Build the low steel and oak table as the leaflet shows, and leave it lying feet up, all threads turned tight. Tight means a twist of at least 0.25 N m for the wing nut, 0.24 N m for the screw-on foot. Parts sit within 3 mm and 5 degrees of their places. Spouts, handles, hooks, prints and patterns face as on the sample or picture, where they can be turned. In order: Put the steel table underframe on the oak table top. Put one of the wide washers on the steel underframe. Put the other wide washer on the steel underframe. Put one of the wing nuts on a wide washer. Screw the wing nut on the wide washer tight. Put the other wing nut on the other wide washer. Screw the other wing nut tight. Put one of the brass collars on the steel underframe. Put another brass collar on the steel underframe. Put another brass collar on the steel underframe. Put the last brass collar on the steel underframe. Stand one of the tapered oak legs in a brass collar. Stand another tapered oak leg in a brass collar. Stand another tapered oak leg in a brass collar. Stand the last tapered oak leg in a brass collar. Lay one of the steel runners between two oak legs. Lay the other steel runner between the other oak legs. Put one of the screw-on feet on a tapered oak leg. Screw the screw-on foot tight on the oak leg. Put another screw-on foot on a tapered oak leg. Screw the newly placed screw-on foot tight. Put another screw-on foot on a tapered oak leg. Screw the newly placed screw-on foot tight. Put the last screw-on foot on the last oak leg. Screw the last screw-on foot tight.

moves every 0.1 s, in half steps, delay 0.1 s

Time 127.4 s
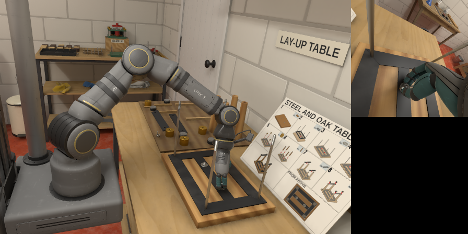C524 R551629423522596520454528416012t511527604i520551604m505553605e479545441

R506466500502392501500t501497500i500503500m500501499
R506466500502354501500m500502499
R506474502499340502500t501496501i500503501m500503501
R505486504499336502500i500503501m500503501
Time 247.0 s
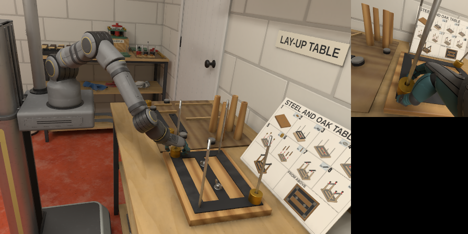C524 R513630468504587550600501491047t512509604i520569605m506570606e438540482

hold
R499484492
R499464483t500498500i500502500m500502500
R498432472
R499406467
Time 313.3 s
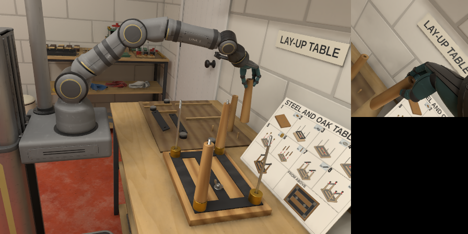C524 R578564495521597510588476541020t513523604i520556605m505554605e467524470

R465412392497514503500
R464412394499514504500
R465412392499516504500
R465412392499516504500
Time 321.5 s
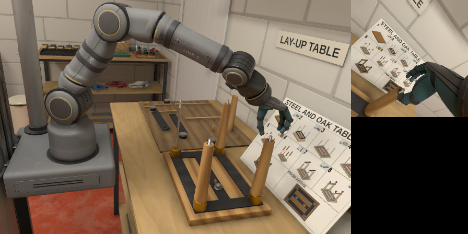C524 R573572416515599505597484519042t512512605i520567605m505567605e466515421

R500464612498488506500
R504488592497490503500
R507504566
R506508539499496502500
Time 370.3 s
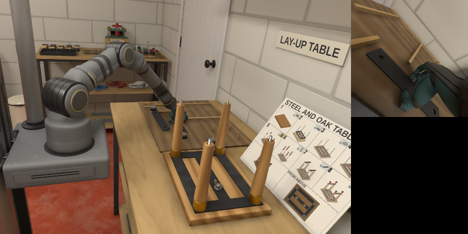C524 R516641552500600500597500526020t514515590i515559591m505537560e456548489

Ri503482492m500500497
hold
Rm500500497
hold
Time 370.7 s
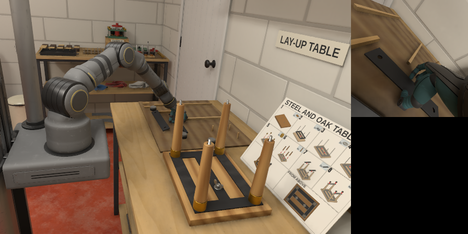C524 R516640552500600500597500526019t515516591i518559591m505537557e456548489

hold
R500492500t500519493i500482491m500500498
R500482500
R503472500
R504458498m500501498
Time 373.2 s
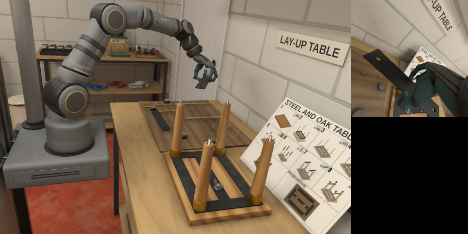C524 R538572503500600500594500467020t515516592i517559592m505538552e452516459

R534484351500544500500
R533486350500544500500
R533488350500546500500
R531490348499546502500
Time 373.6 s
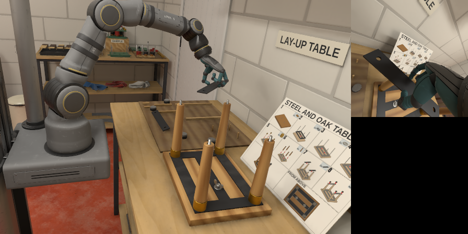C524 R544569480500600501584500446020t515516592i517559592m505538552e452514454

R531490348499546502500t503519491
R531490348500544500500
R531490348498544499500
R528492349498544499500
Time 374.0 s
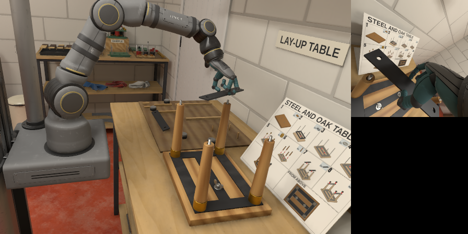C524 R549568456500600501568501427020t516516592i517559592m505538552e455514450

R527494350500544500500
R525496349500544500500
R523498349500544500500
R518502351500542500500
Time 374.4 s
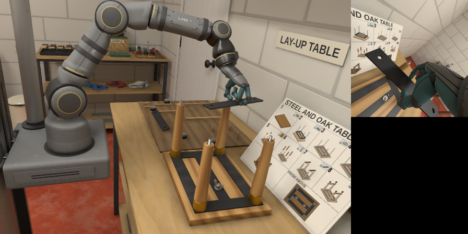C524 R553568433500600501549501413019t516517592i517560592m505538552e461517447

R511508360500540500500
R503512375498534499500
R493518403498524499500
R486518433498516499500
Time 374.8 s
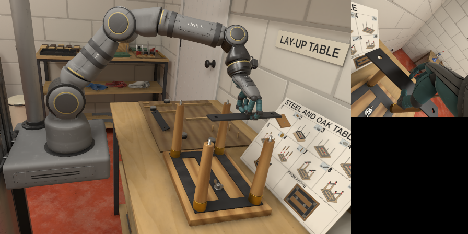C524 R555569411500600501529501404019t516517592i517560592m505538552e467520443

R487514463
hold
R497502495
hold
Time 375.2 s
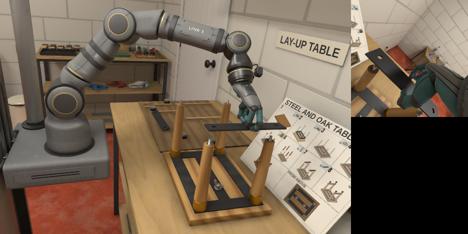C524 R553572405500600500524500403019t516517592i517560592m505538552e467520442

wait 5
R499498502
hold
hold
hold
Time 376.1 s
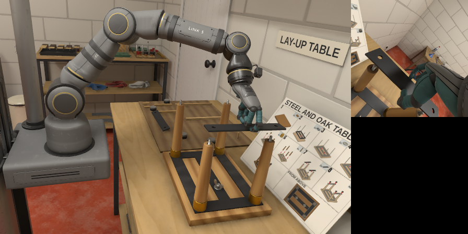C524 R553572405500600500524500403019t516517592i517560592m505538552e466520442

R496514502
R493528502503498500500
R493538502
R494536500
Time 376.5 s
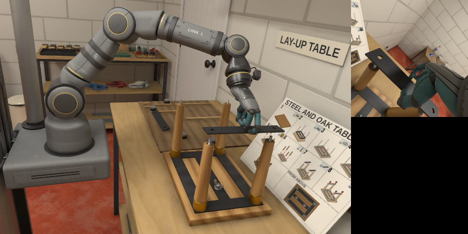C524 R552575406500600501525501403019t516517592i517560592m505538552e466519442

R497532500
R498528499
R498526499
R498524499
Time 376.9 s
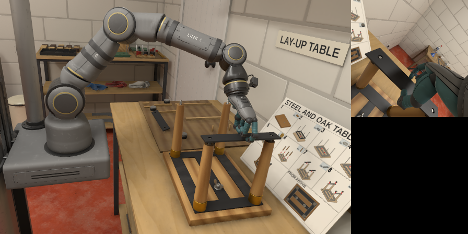C524 R552581406500600502525501403019t516517592i517560592m505538552e466520443

R500516500
hold
hold
hold
R500504500t501510497i499489496
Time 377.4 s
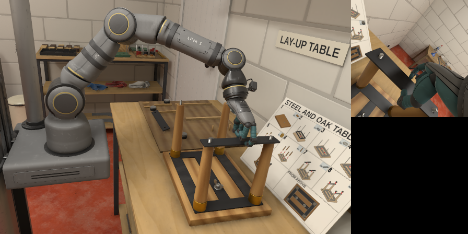C524 R552582406501600502525501403019t516517592i517560592m505538552e467520443

Rt500499500i500499500
Ri500501500
Rt500498500i501502500
Rt500497500i501503500
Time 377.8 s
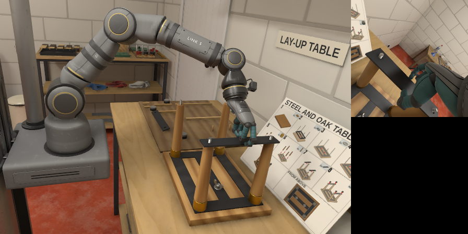C524 R552583406501600502525501403021t516516592i517561592m505538552e467520443

Rt500496500i501503500
R501500498t499493499i499507499m500499504
Rt497496499i497506499m500498506
Rt497498499i497504499m500499507
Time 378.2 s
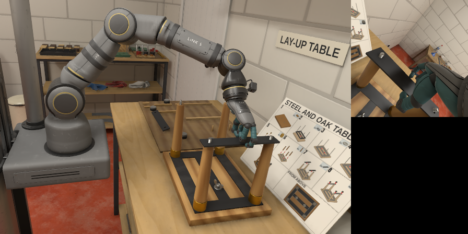C524 R552583406500600502525501403029t515510591i516567592m505537555e467520443

Rt498501500i497501500m500500506
Rm500500504
Ri499499500m500500503
hold
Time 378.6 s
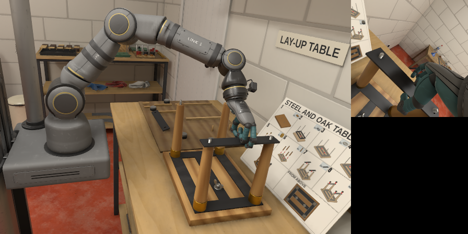C524 R552583406500600502525501403028t513511591i513568592m505536562e467520443

hold
R500482500
R502462504500498500500i500501500
R508444522500492500500
R511442549500484500500
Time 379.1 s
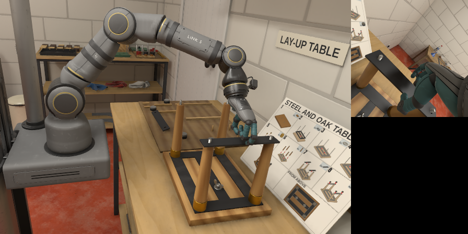C524 R552579406500600501526501403028t513511591i513568592m505536562e466519443

R500466584500474500500t500499500
R483496611500466500500
R466522628500462500500
R453536633500460500500
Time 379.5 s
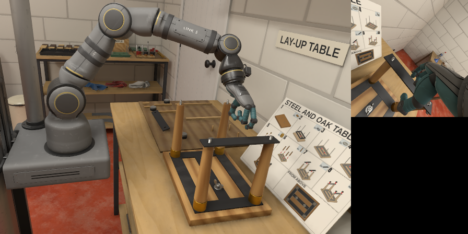C524 R551576421500600501541501409029t513510591i513568592m505536562e460516445

R449544635500460500500
R448546634500462500500
R446548632500462500500
R445548631502462501500
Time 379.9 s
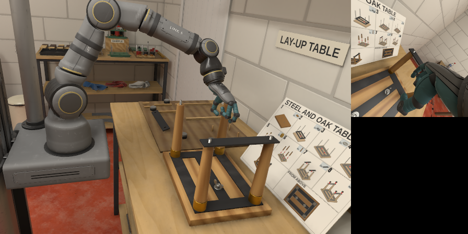C524 R543583442500600501559500420029t513510591i513568592m505536562e451512448

R445550631502462501500
R443550630502464501500
R443550630500464500500
R443550630500462500500
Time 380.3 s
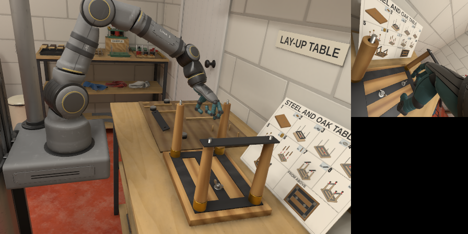C524 R534590463500600501574501433029t513510591i513568592m505536562e447511450

R443550630500462500500
R444550628500462500500
R444550628499462502500
R444552628502464501500
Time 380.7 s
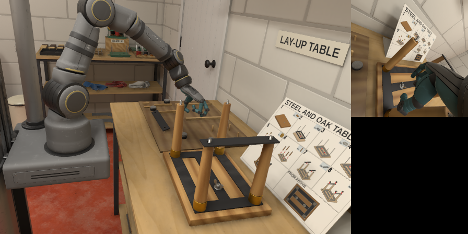C524 R525598483500600500586500450029t513510591i513568592m505536562e446512455

R443552630502464501500
R443552630502462501500
R443552630500462500500e508524549
R443552627500462500500
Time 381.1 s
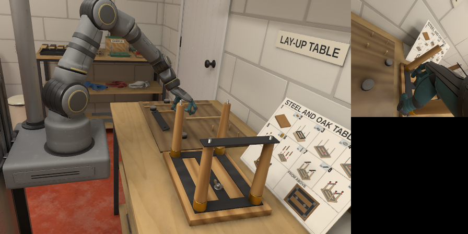C524 R516607504500600500595500468029t513510591i513568592m505536562e446515462

R443554627500460500500
R444554628500460500500
R444554628500460500500
R444554628502460501500
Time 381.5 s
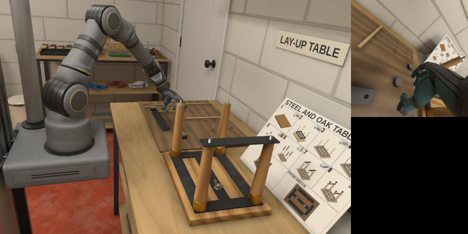C524 R507615524500600499599500489029t513510591i513568592m505536562e447521472

R446556627503458500500
R447558622503456500500
R452558613501456498500
R458554600500458500500
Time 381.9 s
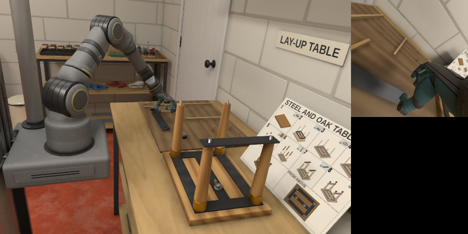C524 R498624544500600500599500512029t513510591i513568592m505536562e447529481

R469548574500462500500
R483540548502468501500
R492528525
R499514510503488500500
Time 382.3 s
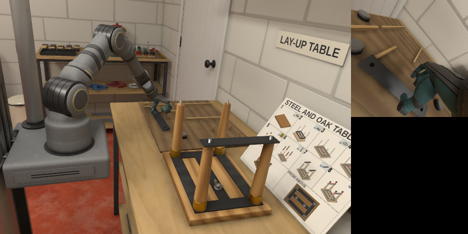C524 R494631554500600499596500530029t513510591i513568592m505536562e448536486

hold
R501500498
R501498498500500500500
hold
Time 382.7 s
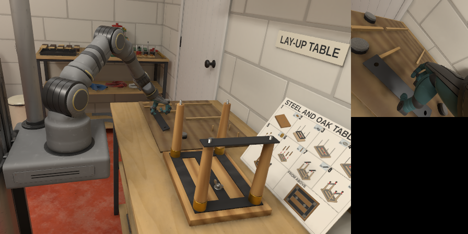C524 R494632554500600500595500532029t513510591i513568592m505536562e448536486

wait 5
R503498497
hold
hold
R496512502
R492524506
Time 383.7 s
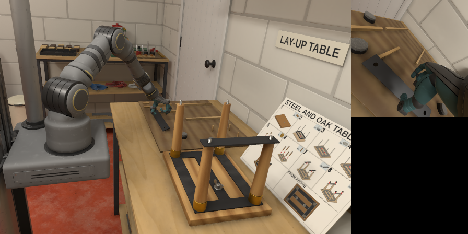C524 R495632554500600500595500532029t513510591i513568592m505536562e448536486

R489532507
R489532504
R488522498
R487514497
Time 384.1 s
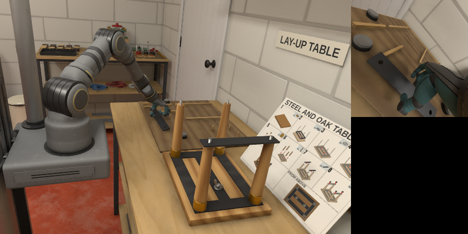C524 R493637555500600500595500532029t513510591i513568592m505536562e447539488

R488508495
R487504494
R487504494
R488502493
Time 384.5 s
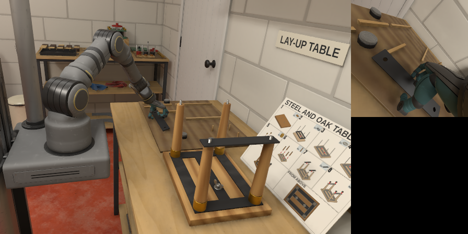C524 R491638554500600500595500532029t513510591i513569592m505536562e445539489

R498492493
R506480492
R514472493
R516470493
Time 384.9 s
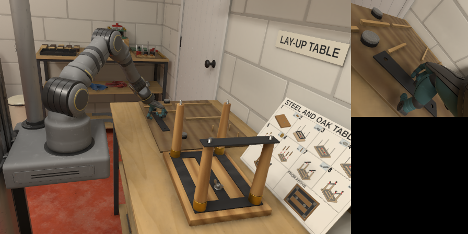C524 R490637554500600500595500532029t513510591i513569592m505536562e445537488

hold
R508488496
hold
hold
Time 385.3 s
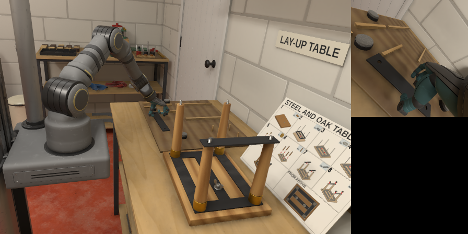C524 R492634553500600500595500532029t513510591i513569592m505536562e446536487

hold
R501498498
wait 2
R507508501500498500500
R513518503
R513526503500496500500
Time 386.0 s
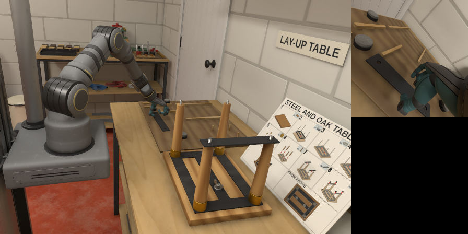C524 R493635553500600499595500532029t513510591i513569592m505536562e446537487

R510530503
R507530501
R503526500
R501518498
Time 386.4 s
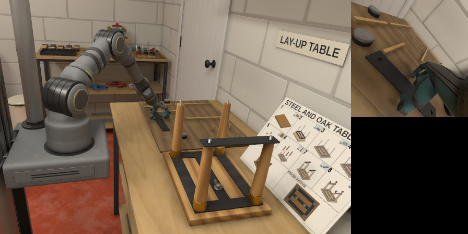C524 R494640554500600499594500533029t513510591i513569592m505536562e447540489

hold
hold
Rt501504500i500497500
Rt501506500i500495500
hold
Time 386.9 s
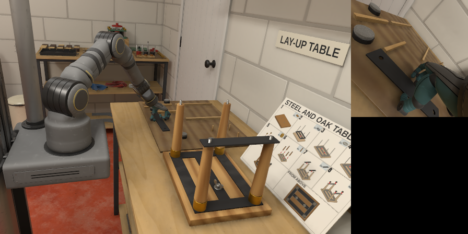C524 R494640554500600500594500533028t513511591i513568591m505536562e447541489

R501502498i501495500
Rt500498500i501495500
Ri501495500
Ri501495500
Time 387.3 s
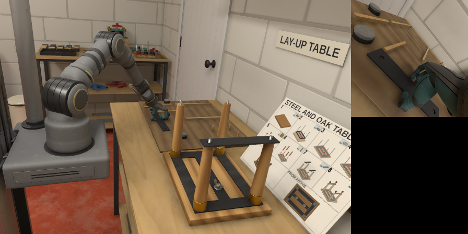C524 R494640554500600500594500533022t513514591i514562591m505536562e447541489

Ri500495500
Rt500504499i500497499
Rt501511498i501491497m500500498
Rt502519495i503486493m500500497
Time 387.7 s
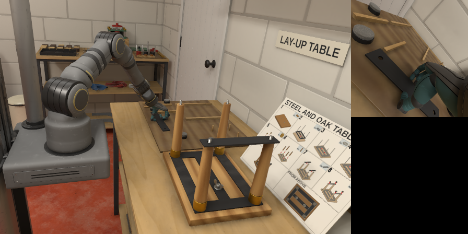C524 R494641554500600500594500533021t513514591i514558591m505536562e447541489

Rt502518495i503484492
Rt502520493i504482491m500500497
Rm500500497
Ri502481491
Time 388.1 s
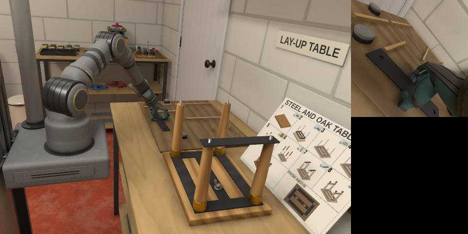C524 R494640554500600500594500533019t515516591i519559592m505536559e447541489

Rt500519493m500500497
hold
hold
R501494496t503518493m500500498
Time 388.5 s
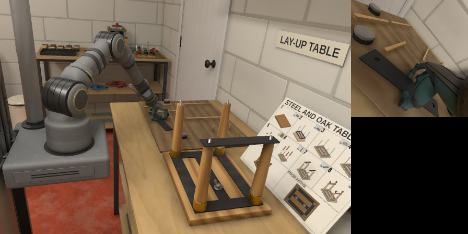C524 R494640554500600500594500533019t513517591i520559592m505537555e447541489

R501484496
R496474492500498500500
R490462487500496500500
R479450472500490500500t504519492i498481489m500501499
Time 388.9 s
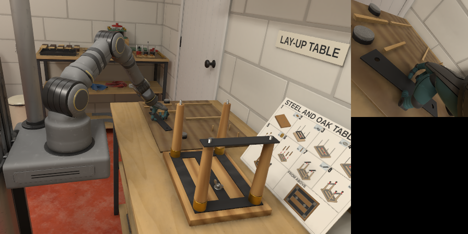C524 R494638553500600500594500534018t513517592i519559593m505537554e447538488

R469436459500486500500
R467410446500478500500
R471386439500474500500
R479368435500470500500
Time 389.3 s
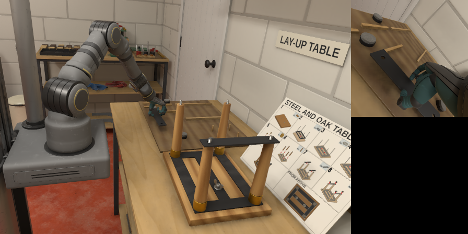C524 R489628547500600500591500541020t516516592i514559592m505538553e443526479

R484362435500468500500
R490358437500466500500
R493356437500466500500
R496356439499466502500
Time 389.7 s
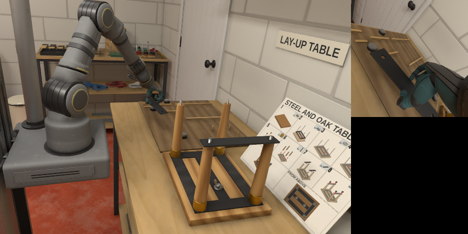C524 R487607538500600500583500556020t516516592i514559592m505538553e441512460

R499356439499466502500
R503358440497462500500
R509362442498458499500
R517376449500452500500
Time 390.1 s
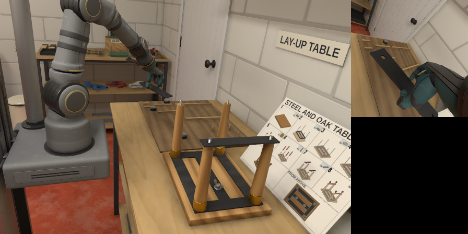C524 R487586528500600499571500570020t516516592i514559592m505538553e433506444

R525392458502450501500
R531414469502446501500
R539430475503446500500t500519491
R545450483503446500500
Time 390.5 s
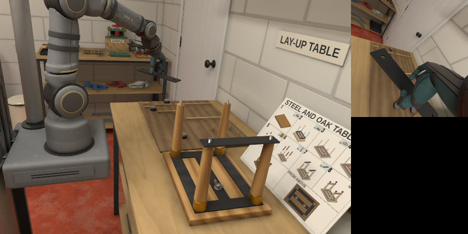C524 R490570522500600499550501587020t516516592i514559592m505538553e430506439

R550466487501446498500
R555482491500446500500
R558494496500446500500
R560506501500448500500
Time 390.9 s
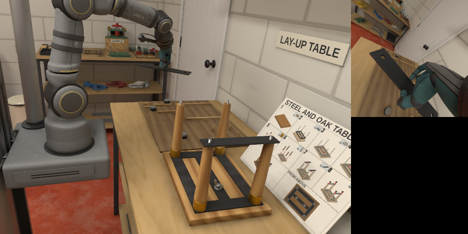C524 R497565520500600499523500597020t516516592i514559592m505538553e438507443

R561516505500448500500
R564524507500448500500
R565530510501448498500
R558528509503454500500
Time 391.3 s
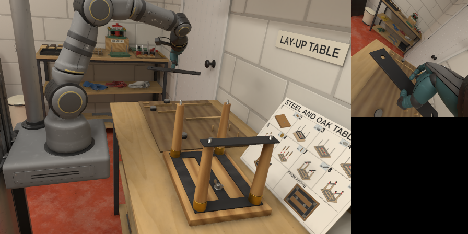C524 R507567521500600499495501600019t516516592i514559592m505538553e451512450

R547524506503462500500
R531516503500476500500t499519491
R517508501500488500500
hold
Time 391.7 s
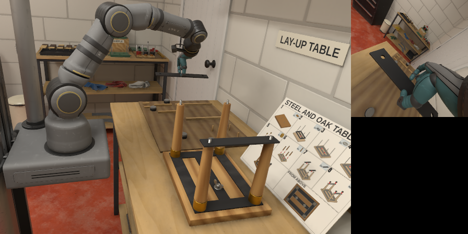C524 R514572522500600500475500597019t515516592i514559592m505538553e460517453

R501498498
hold
hold
B500497500
B501487499
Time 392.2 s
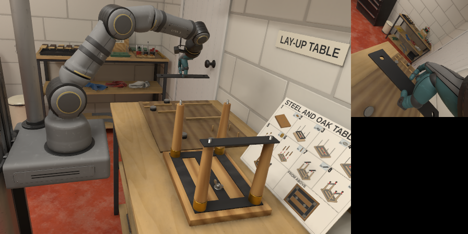C524 R515572522500600500474500597019t515516592i514559592m505538553e460518453

B502472499
B502457498
B503447498
B503441497
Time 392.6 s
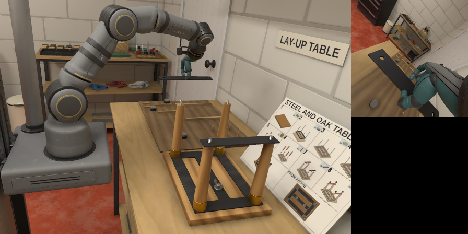C524 R520572510500600500475500597019t515516592i514559592m505538553e466518438

B504438497
B504439497
B503445498
B502455498
